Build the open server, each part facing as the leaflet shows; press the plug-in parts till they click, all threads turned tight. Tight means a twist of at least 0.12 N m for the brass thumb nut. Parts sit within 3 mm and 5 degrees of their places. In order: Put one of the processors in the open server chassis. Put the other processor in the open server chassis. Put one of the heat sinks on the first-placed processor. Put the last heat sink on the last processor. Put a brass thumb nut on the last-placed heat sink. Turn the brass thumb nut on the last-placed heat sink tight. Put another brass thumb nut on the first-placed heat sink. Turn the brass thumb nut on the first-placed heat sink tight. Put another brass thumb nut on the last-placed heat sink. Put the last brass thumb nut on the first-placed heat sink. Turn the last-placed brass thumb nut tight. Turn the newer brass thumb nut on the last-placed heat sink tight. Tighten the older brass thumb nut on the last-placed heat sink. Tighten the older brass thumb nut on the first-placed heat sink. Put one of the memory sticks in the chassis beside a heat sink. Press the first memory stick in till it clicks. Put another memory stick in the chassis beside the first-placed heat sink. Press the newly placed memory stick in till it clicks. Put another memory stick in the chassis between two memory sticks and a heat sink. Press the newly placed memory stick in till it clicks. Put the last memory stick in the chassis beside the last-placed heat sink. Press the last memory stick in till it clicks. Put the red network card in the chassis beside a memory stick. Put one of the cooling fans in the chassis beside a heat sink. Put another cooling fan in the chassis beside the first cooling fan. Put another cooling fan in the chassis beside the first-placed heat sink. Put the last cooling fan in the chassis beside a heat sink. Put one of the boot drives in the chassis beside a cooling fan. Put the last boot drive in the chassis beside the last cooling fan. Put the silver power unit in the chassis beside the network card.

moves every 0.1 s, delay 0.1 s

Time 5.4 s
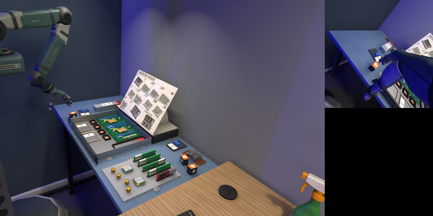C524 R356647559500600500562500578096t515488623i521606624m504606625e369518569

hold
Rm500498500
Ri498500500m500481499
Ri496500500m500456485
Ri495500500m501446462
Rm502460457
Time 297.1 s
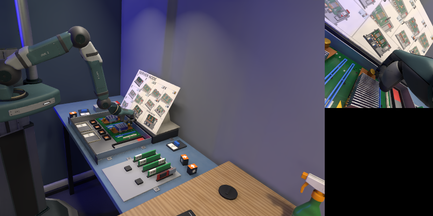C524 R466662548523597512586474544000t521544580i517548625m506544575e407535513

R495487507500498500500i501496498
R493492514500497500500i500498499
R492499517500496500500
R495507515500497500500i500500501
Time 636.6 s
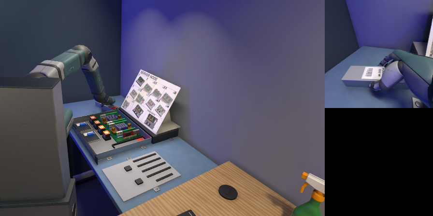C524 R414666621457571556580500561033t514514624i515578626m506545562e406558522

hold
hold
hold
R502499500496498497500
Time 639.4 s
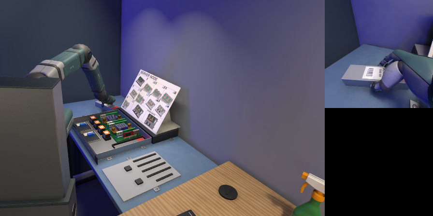C524 R413665621458574553578500562032t511515624i516579626m506545562e406558522

R502501499503502502500
Rt506514499
hold
R503500500500500499500
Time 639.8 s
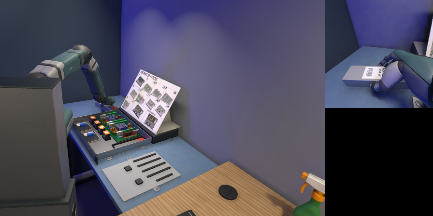C524 R413666620457572555579500561032t513514624i516579626m506545562e406558522

R503500501497498497500
R502499502493495494500t505515498i500483497
R501498502491493492500
R501498502490491491500
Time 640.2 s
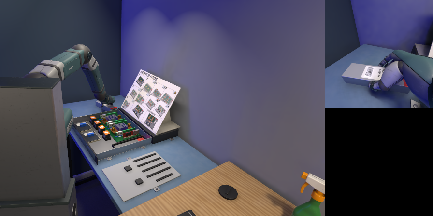C524 R413666621460579546575500566033t516513624i515577625m506545562e406557522

R501498502491490490500t501517498i501486498
R500498502491490491500
R499498503492490492500
R498499502494491493500
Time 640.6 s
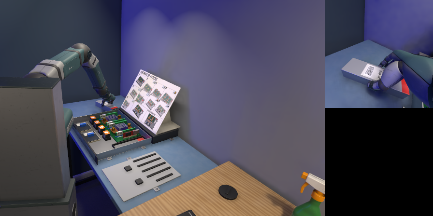C524 R414665621466589529565500576033t518512625i514576625m506545562e406556522

R497500501496494495500t497517498
hold
hold
Rt497521496i503483497m500500501
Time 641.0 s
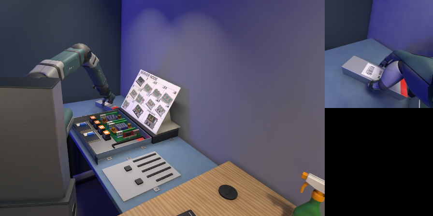C524 R414665621468592524561500579033t518513625i514576625m506545562e406556522

R498499500t498531493i505474493
R498497500t498533492i505471492
R497493501t498533492i504470492
R497479500
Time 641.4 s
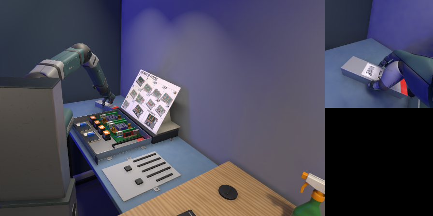C524 R414665621468592524561500579032t514514624i516576625m506545563e406556522

R498464499t502533492
R501449497499499499500
R502444494498498498500
R503442491497497497500t506533492i504469491
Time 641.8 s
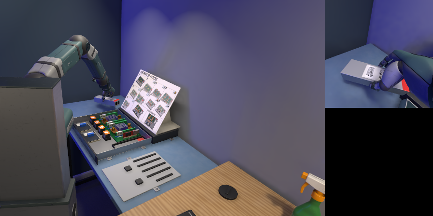C524 R414647620469592523560500580032t512514624i515577625m506545563e405541517

R503444487495496496500
R505445482493494495500
R507449477491491493500
R510455470488488492500
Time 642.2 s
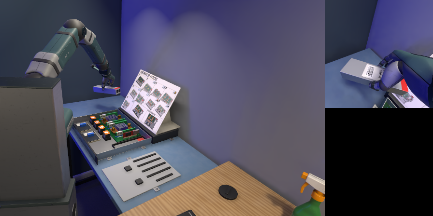C524 R416625612475596511552504585032t514514624i516577625m506545563e405525508

R512462463486486491500
R514473457484484491500
R514482454483481491500
R515490452482479492500
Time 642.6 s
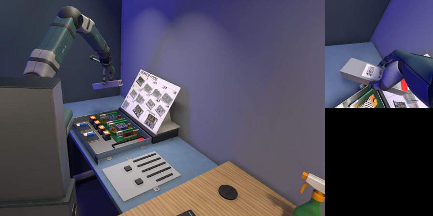C524 R422613591490598481529521593032t514514624i517577625m506545563e405514498

R516495451482479493500
R517499450482479495500
R517499449482478497500
R516500449482478499500t505532492
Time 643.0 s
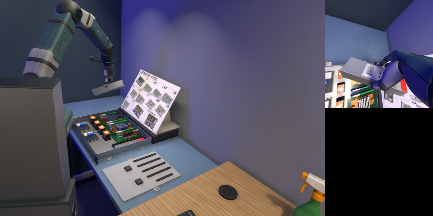C524 R429613568506590457502543590032t515515624i517577625m506545563e407509492

R517500449482478500500
R517500449483478502500
R517500448484479504500
R517500448484480506500
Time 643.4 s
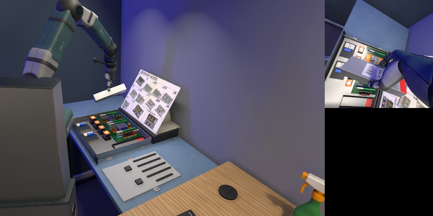C524 R435613548517580442477560577031t517515624i517577625m506545563e410506487

R517500448485480508500
R516500449486481510500
R516500448486482512500
R516499448487483513500
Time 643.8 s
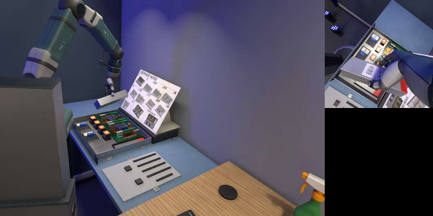C524 R442613525525570433449568553031t517515624i516578625m506545563e414505483

R516499448489485515500
R515499448490487516500
R515500449492488518500
R516499449494490520500
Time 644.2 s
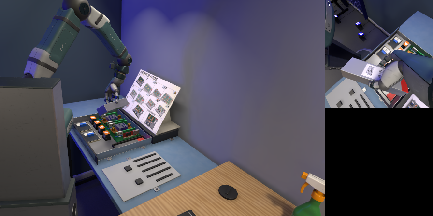C524 R449613502522568430425558533031t516515624i516578625m506545563e421504478

R516499449495492521500
R517499448497495522500
R517499448500497523500
R518498448503499524500
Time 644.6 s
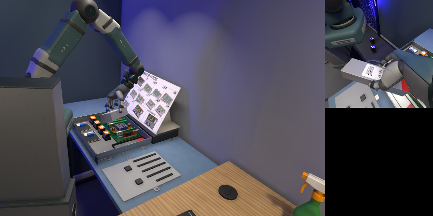C524 R457613477503572431407527525031t515515624i516577625m506545563e432506471

R517499451505501523500
R514506461505502519500
R509512474504502513500
R503509488502501507500
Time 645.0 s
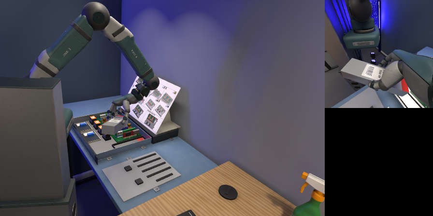C524 R461616461483576438404502529031t515515624i516577625m506545563e444511464

hold
R498499501499500500500
R499499501
hold
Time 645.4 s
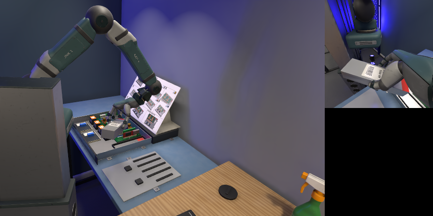C524 R461617461482576437404501529031t515515624i516577625m506545563e445512464

hold
hold
hold
hold
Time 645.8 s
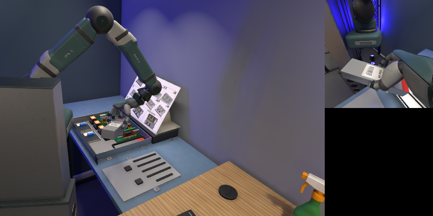C524 R461617461482576437404501529031t515515624i516577625m506545563e445512464

R501498500
R502498501
hold
hold
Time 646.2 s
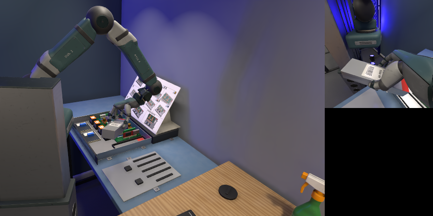C524 R461617461482576437404501529031t515515624i516577625m506545563e445513464

hold
Rt504530493i502471492
Rt504526495i501474494
Rt504523496i502477495
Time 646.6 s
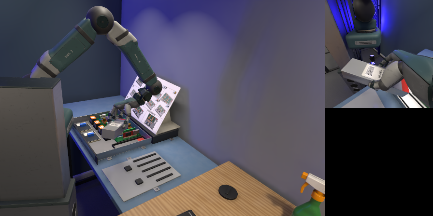C524 R461617462482576437404501529032t516514624i514577625m506545563e445513464

Rt503522496i503479496
Rt502520497i503480497
Ri503481497
Rt502519497i503482497
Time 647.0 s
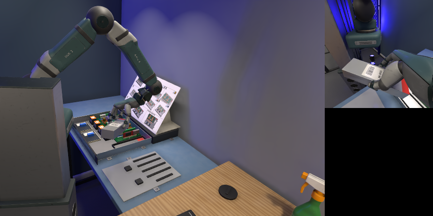C524 R461617462482576437404501529032t516514625i514577626m506545563e445513464

Rt502518497
hold
Ri503483497
R501497500500501499500t502517498
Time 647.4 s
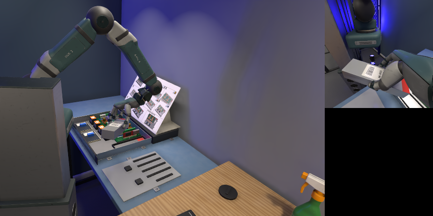C524 R461617462482576437404501529032t515514625i514578626m506545563e445513464

R504491502498503496500
R508486505496506492500
R514489508493511486500
R519495511491515481500
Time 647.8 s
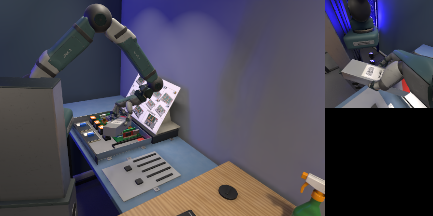C524 R465613463485574434408515537032t515514625i515578626m506545563e443510463

R522498512491518479500
R523499513492519479500
R522499512493520479500
R522499512494521480500
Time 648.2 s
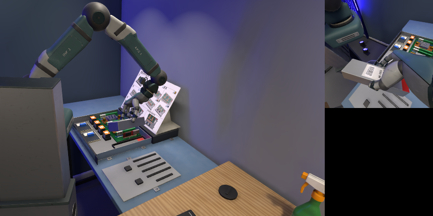C524 R475613468487568428431546556032t515515625i515578626m506545563e442509462

R522498511495522481500
R523498511496523481500
R523498511497524482500
R522498512498524482500
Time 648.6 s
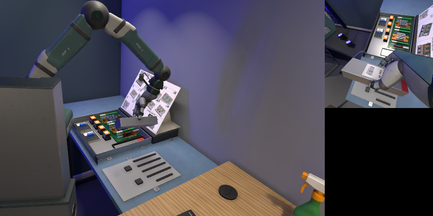C524 R485613472481567429468564570032t515515625i515579626m506545563e441509461

R522498511499524483500
R522497511500525484500
R522497511501525484500
R522497510503525485500
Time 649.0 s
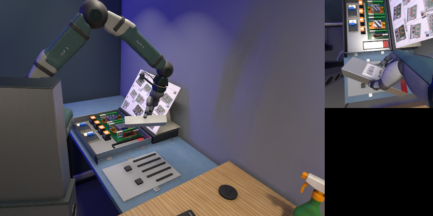C524 R494613477472572437511568573032t516515625i515579626m506545563e441507460

R522497510504525485500
R522497510505526486500
R522497509506526486500t500515498
R522497509507526487500
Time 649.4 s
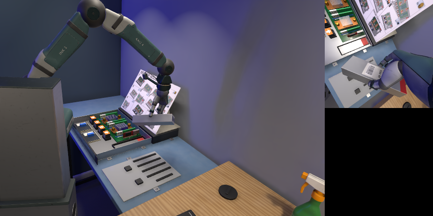C524 R504613481467582454551557564032t516515625i515579626m506545563e439506458

R521496509508525487500
R521496508509525488500
R521497508510525488500
R521497508512525488500
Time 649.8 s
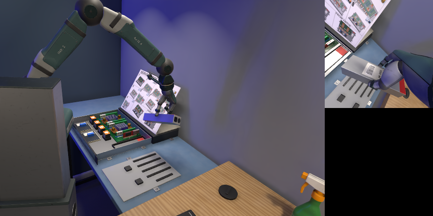C524 R515613487471594481584535542032t516515625i515579626m506545563e438505456

R520497507513525489500
R520497507514524489500
R520499507515523489500
R520502508516522490500
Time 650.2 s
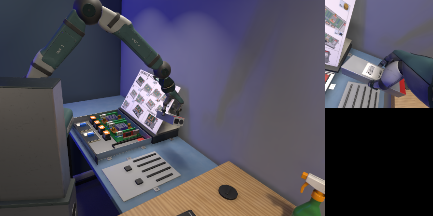C524 R524613491485598510598514514032t516515625i515579626m506545563e438504455

R520510508518522491500
R520519507519521491500
R518533506518518492500
R515544505516515493500
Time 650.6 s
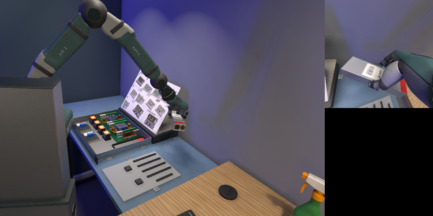C524 R532622495502594534599502489032t515515625i515578626m506545563e444509457

R511552504513511495500
R508554502509508496500
R504554501506505497500
R502553500504503498500
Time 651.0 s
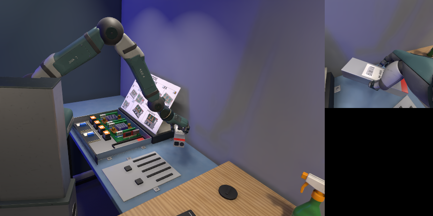C524 R537645497512588546597499476032t514515625i515578626m506545563e458525462

R501547499
R500537499
R500520499
hold
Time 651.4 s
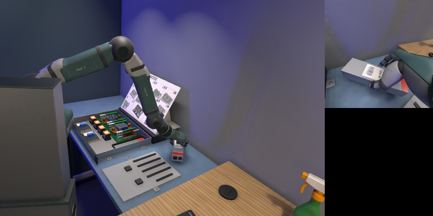C524 R537661497514587548597498475032t514514625i515578626m506545563e465538464

hold
hold
R499498499
hold
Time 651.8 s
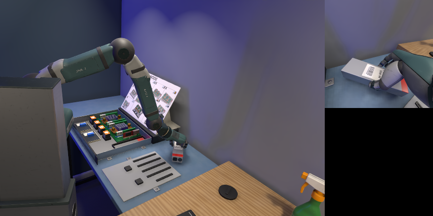C524 R537661497514587547597498475032t514514625i515578626m506545563e465538464

hold
hold
hold
hold
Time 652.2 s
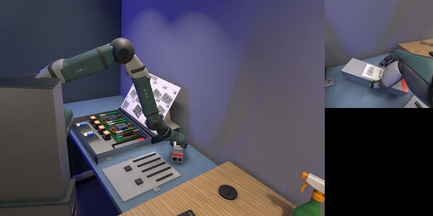C524 R537661497514587547597498475032t514514625i515578626m506545563e465538464

hold
hold
R500497500
hold
hold
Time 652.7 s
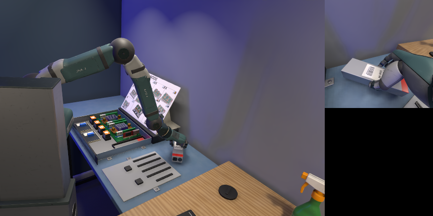C524 R537661497514587547597498475032t514514625i515578626m506545563e465538464

hold
R499499500499499502500t503516497
R500500500497499503500
R500500500498499502500
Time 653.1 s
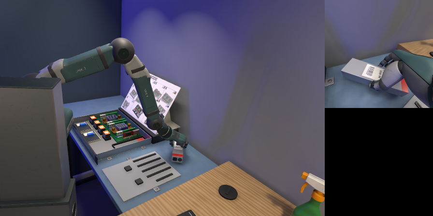C524 R537662497511588546597500476032t514514625i515578626m506545563e465538464

R500501499
R500502500
R500504500
R499505500
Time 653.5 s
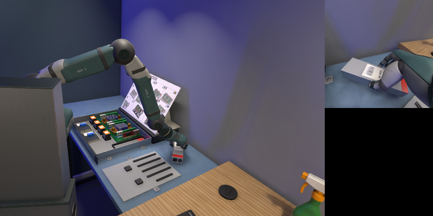C524 R537664497510588545597501476032t514514625i515578626m506545563e466540464

R499504499500500500500
hold
hold
R499499500
hold
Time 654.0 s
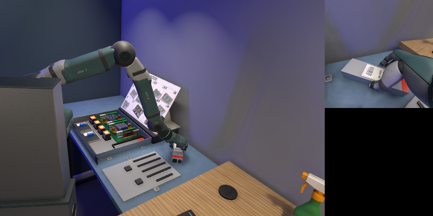C524 R537665497510588545597501477033t515514625i515577625m506545563e466541464

R500500500t502513498i501487498
Rt500504500i500496500
Rt500499500i500502500
Rt500498500i500504500
Rt500496500i500506500
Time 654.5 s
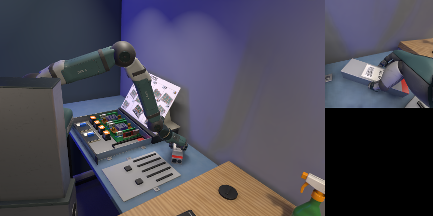C524 R537665497510588545597501476037t514510625i515580625m506545563e466541464

Rt500491500i500511500m500499505
Rt501493500i500508500m500498507
Rt501497500m500499507
R499499500m500500506
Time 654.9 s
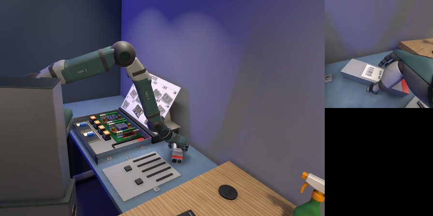C524 R537665497510588545597501476048t515503625i515589626m506543570e466541464

R499493500
R500487500m500500503
R500484500
R500485500
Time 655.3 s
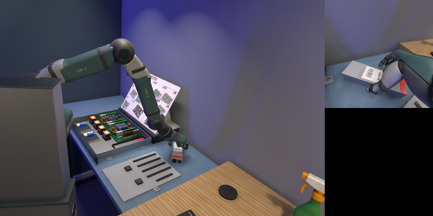C524 R537661497510588546597501476047t515504625i515589625m506543574e465537464

R500491500
R500496501
hold
R500500500
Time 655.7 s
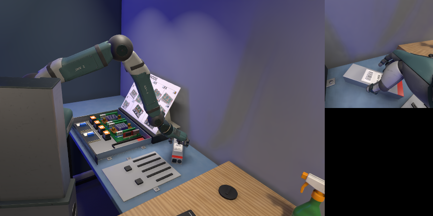C524 R537658497510588545597501476047t515504625i515589625m506543574e464535464

hold
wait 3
R500503501497497500500
R499505502494494501500t500504500i501496500m500500499
R499507502493493501500t500502500i501498500m500501500
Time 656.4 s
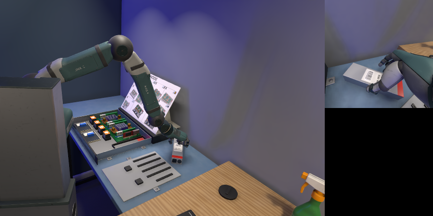C524 R537659497508590542598501481046t515505625i515588625m506543574e464536464

R500506502493493500500t500505500i500495500m500500499
R500504501496495500500t499500500i500501500m500500501
Rt500499500
Rt500499500i500502500
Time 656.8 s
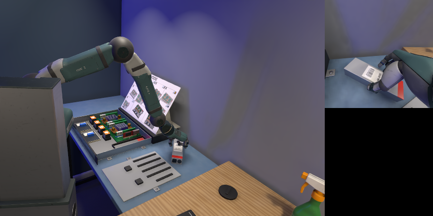C524 R537661497505593537599500487044t515506625i515587626m506543575e465537464

R500499500500500500500
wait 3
R500503501
R500506501499499500500
R500509501
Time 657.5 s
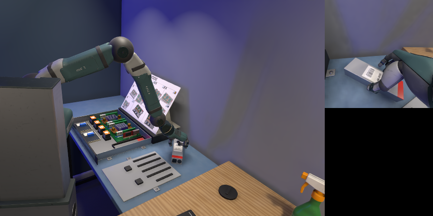C524 R537662498505593536599500488044t515507625i515587626m506543575e465538465

R500510500
R500507500
hold
hold
